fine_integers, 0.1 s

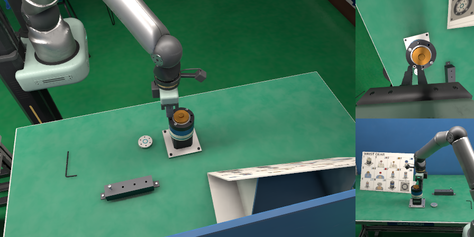R 383 -415 146, 0 0 -100, -14 -99 0, 12. Camera 291 -962 827, 13 60 -79, 97 -23 -2
38326,-41487,14624,-31309,2180,62,1198

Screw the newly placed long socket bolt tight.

38416,-41255,14624,-30577,7049,53,0
